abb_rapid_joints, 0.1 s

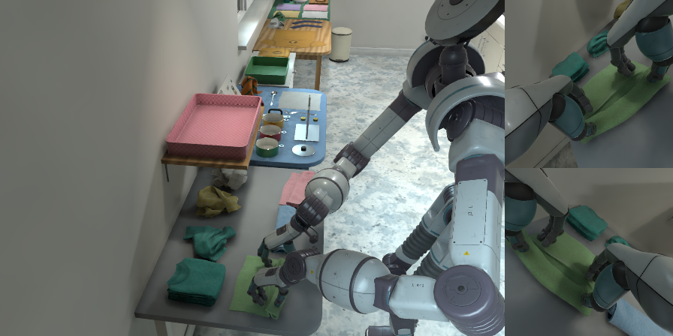R joints 45 6 -70 97 0 -87 65, 539 217 774, -4 0 -100, 99 9 -4, 37, tips 22 32 153, 30 88 155, 6 91 154. L joints 34 71 -53 110 38 -39 37, 548 380 775, -5 1 -100, -97 25 5, 27, tips 21 -37 153, 30 -83 154, 6 -85 154. Torso joints 535. Base. Camera 456 1285 1892, 13 -82 -56, -99 -15 -1
T_ROB_R: MoveAbsJ [45.4,6.1,-69.6,96.9,0.2,-87.1,65.4], vmax, fine, tool0;
T_ROB_R: g_MoveTo 36.9;
T_ROB_R: Set_thumb [21.5,31.9,152.8];
T_ROB_R: Set_index [29.5,87.9,154.7];
T_ROB_R: Set_middle [6.1,90.7,154.2];
T_ROB_L: MoveAbsJ [34.1,70.5,-53.0,110.3,38.5,-38.7,36.9], vmax, fine, tool0;
T_ROB_L: g_MoveTo 26.6;
T_ROB_L: Set_thumb [21.4,-37.1,153.2];
T_ROB_L: Set_index [29.7,-83.3,154.1];
T_ROB_L: Set_middle [6.1,-85.0,153.9];
Set_torso [535.3];
Set_base [0.0,0.0,0.0];

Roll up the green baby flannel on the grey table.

T_ROB_R: MoveAbsJ [45.5,6.2,-69.9,98.2,-0.5,-88.0,65.7], vmax, fine, tool0;
T_ROB_R: g_MoveTo 39.1;
T_ROB_R: Set_thumb [21.6,28.6,152.8];
T_ROB_R: Set_index [29.5,89.0,154.7];
T_ROB_R: Set_middle [6.1,90.6,154.2];
T_ROB_L: MoveAbsJ [33.3,71.5,-52.4,111.5,37.3,-38.0,38.3], vmax, fine, tool0;
T_ROB_L: g_MoveTo 33.9;
T_ROB_L: Set_thumb [21.4,-29.7,153.2];
T_ROB_L: Set_index [29.7,-85.8,154.6];
T_ROB_L: Set_middle [6.1,-86.0,154.4];
Set_base [-0.1,0.0,0.0];
